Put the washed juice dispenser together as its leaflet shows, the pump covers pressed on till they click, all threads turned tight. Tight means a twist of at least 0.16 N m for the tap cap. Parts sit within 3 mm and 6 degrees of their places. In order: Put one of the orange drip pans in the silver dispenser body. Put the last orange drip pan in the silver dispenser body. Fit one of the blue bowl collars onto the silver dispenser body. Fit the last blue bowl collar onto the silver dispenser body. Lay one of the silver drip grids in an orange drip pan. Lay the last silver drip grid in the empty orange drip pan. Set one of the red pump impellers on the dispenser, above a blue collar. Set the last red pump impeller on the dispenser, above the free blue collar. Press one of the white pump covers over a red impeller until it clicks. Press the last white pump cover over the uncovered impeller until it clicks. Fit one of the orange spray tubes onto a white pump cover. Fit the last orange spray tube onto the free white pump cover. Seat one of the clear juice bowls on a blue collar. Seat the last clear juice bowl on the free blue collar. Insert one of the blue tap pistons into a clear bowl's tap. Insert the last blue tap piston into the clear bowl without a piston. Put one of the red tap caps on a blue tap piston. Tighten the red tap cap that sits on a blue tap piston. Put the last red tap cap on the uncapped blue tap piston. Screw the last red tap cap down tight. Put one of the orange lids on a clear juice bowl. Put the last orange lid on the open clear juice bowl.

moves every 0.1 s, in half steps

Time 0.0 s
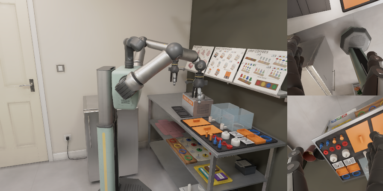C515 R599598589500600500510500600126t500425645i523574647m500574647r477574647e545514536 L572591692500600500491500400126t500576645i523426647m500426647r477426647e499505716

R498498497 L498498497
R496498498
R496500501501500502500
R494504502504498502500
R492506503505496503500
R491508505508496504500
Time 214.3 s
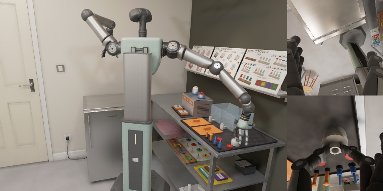C515 R671666574479598499504500400015t500482644i523588640m500516646r477589640e633547609 L420540755500600500598500480126t500576645i523426647m500426647r477426647e387453687

R498464504i500493504r500496503
R496448527i500493504r500495503
R489438554
R488438578i500496502r500500499
R484444589498502501500r500500499
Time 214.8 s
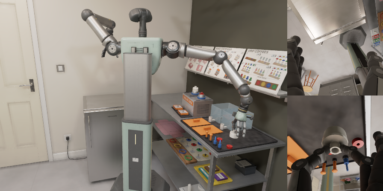C515 R669653584480598499504500400015t500482644i523579645m500516646r477584643e642527622 L420540755499600500598501480126t500576645i523426647m500426647r477426647e387453686

R482446596498504501500r500499500
R482450596501508502500r500495502
R481452595501518502500r500494503
R482450593501526502500
R482450593501530502500
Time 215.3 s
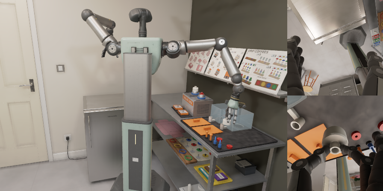C515 R665640610480598502491500400015t500482644i523578645m500516646r477579644e645504636 L420540755499600500598501480126t500576645i523426647m500426647r477426647e387453686

R482448596501532502500e490434542
R482448596498534501500
R484450592498534501500
R483450595501534502500
R482450593501532502500
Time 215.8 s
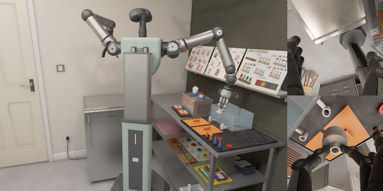C515 R661627635481598507463500407015t500482644i523578645m500516646r477578645e640486645 L420540755499600500598501480126t500576645i523426647m500426647r477426647e387453686

R482452591501532502500
R484452592500534500500
R483454595500534500500
R481458599500532500500
R480462600501532502500e480468513
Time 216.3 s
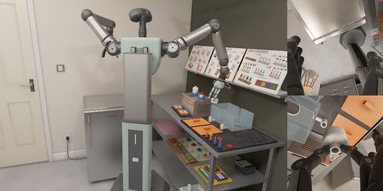C515 R657614664485598514434500425015t500482644i523578645m500516646r477578645e634473648 L419540755499600500598500480126t500576645i523426647m500426647r477426647e387453686

R483466601501532502500
R481470599500532500500
R480474600500532500500
R481478602502532499500
R482482603500528500500e501504527
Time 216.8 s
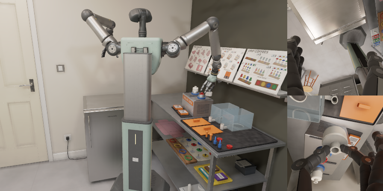C515 R652607693490598518414500449015t500482644i523578645m500516646r477578645e631469651 L419540755499600500598500480126t500576645i523426647m500426647r477426647e387453686

R482486603500518500500e502510542
R482490603500510500500e503514549
R483494598e501518550
R484496586e499518550
R487496564e498514540
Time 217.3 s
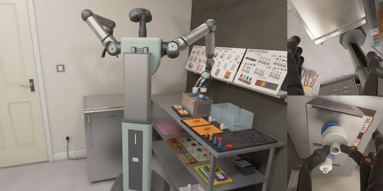C515 R648605720491598519409500457015t500482644i523578645m500516646r477578645e631473663 L419540755500600500598500480126t500576645i523426647m500426647r477426647e387453686

R491496540e497508528
R495498517
hold
hold
hold
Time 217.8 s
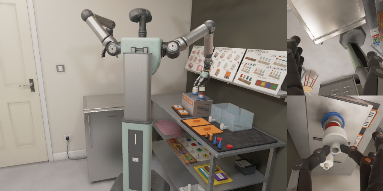C515 R646604726491598519409500457015t500482644i523578645m500516646r477578645e631474667 L419540755500600500598500480126t500576645i523426647m500426647r477426647e387453686

hold
hold
hold
R500498497
hold
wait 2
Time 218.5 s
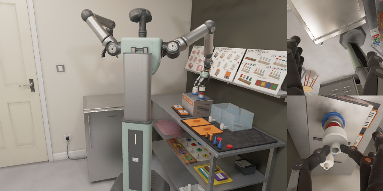C515 R647605726491598519410500457015t500482644i523578645m500516646r477578645e631474667 L419540755500600500598500480126t500576645i523426647m500426647r477426647e387453686

R500504500
R501512502499500498500
R503514500
R502512499
R499508498
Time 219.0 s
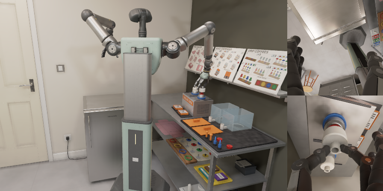C515 R647607726492598518410500457015t500482644i523578645m500516646r477578645e632476669 L419540755500600500598500480126t500576645i523426647m500426647r477426647e387453686

hold
hold
hold
hold
R499502498
R499508498
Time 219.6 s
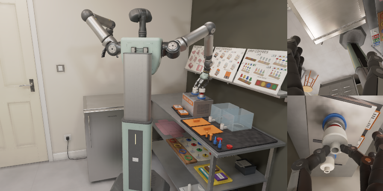C515 R647608726492598519410501457015t500482644i523578645m500516646r477578645e632477669 L419540755500600500598500480126t500576645i523426647m500426647r477426647e387453686

R500510497
R500508497
R499508498
R498508497
R498510497
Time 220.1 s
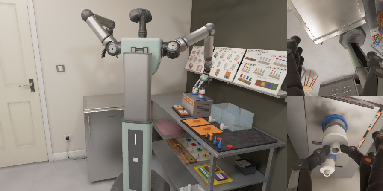C515 R647611726492598519410501457015t500482644i523578645m500516646r477578645e633479670 L419540755500600500598500480126t500576645i523426647m500426647r477426647e387453686

R499510498
R499508498
R499508498
R499510498
R499510498
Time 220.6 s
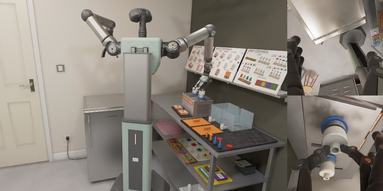C515 R647615726492598519410500457015t500482644i523578645m500516646r477578645e634481671 L419540755500600500598500480126t500576645i523426647m500426647r477426647e387453686

hold
R499500496
hold
hold
R499500498
R499504498
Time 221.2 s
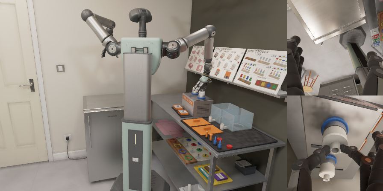C515 R647616726492598519410501457015t500483644i523578645m500516646r477578645e634482671 L419540755500600500598500480126t500576645i523426647m500426647r477426647e387453686

R499510498
R498514497
R498520497
R498524497
R500526497
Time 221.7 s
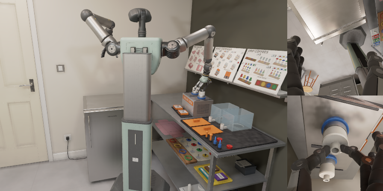C515 R647616727493598519410502457015t500483644i523578645m500516645r477578645e634483672 L419540755500600500598500480126t500576645i523426647m500426647r477426647e387453686

R499528496
hold
hold
R499520496
R499514496
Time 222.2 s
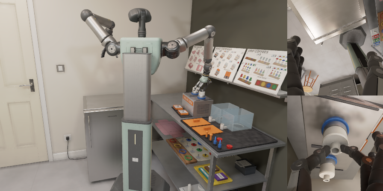C515 R647616727493598519410502457015t500483643i523578645m500516645r477578645e634483672 L419540755500600500598500480126t500576645i523426647m500426647r477426647e387453687

R499506496
R499500496
hold
R498500497
hold
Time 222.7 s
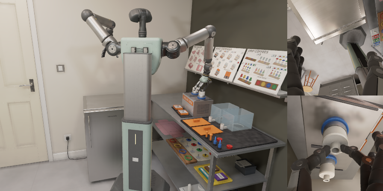C515 R647616727492598519410501457015t500483644i523578645m500516646r477578645e634482671 L419540755500600500598500480126t500576645i523426647m500426647r477426647e387453686

hold
Rt500511496m500482493
Rt500504499m500494498
Rt500499500m500501500
hold
Rt500499500m500501500
Rt500499500
Rt500497500m500503500
Rt500492500i500508496m500507500r500508496
Rt500490500i500514492m500509500r500515491
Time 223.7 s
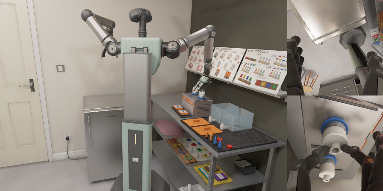C515 R647616726492598519410501457024t500479644i523581644m500521646r477581644e634482671 L419540755500600500598500480126t500576645i523426647m500426647r477426647e387453686

Rt500490501i500516491m500509501r500516491
Rt500491501i500515490m500507501r500515490
Rt500495501i500512491m500505501r500512491
Rt500500501i500509493m500505501
Rt500503500i500506495r500505496
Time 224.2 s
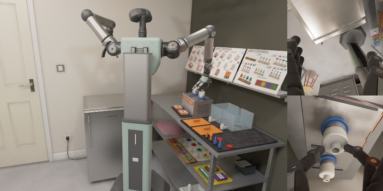C515 R647616726492598519410501457037t500470645i523599632m500525646r477600631e634482671 L419540755500600500598500480126t500576645i523426647m500426647r477426647e387453686

Rt500503500r500503498
Rm500505502
Ri500502498
R498498497t500501500i500502498m500503501
R498486497500502500500t500502500m500499500
R498472497500506500500t500507498i500500499m500490497r500499501e492478496
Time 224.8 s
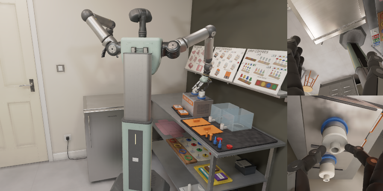C515 R647615726492598519409500458036t500473645i523600631m500527647r477602630e634482671 L419540755500600500598500480126t500576645i523426647m500426647r477426647e387453686

R496462488498512501500t500512496i500497502m500481494r500496503
R493462475497518500500t500515496i500495504m500478493r500493506
R491480453496526501500t500496501i500507494m500506502r500502498
R487504436494532502500
R485518430492534503500t500490503i500509492
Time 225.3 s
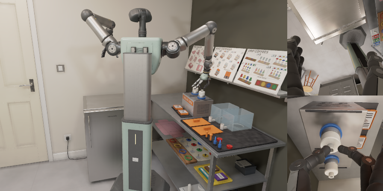C515 R646609719494598517404499474013t500482643i523597634m500513643r477599633e633476663 L419540755500600500598500480126t500576645i523426647m500426647r477426647e387453686

R485524430494536502500i500503497r500504496e509504473
R487524432494536502500
R485522433493536501500
R485522430493536501500
R485522430496536501500
